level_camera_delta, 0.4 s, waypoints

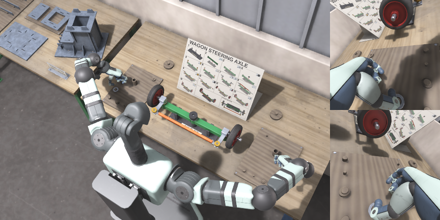R 325 1687 649, -28 95 -11, -17 7 98, 27, tips 13 12 90, 13 66 91, 5 37 63, -9 34 56. L -444 1679 1166, -1 95 -32, -97 -8 -21, 26, tips 13 -13 90, 13 -66 92, 5 -37 63, -8 -34 56. Base. Camera 1743, -10 86 51, 99 11 0

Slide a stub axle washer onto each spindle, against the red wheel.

R520520480518467468499t500500500i500500500m500500500r500499499 L473519511536534495500t500500500i500500500m500500499r500501499 B500500500
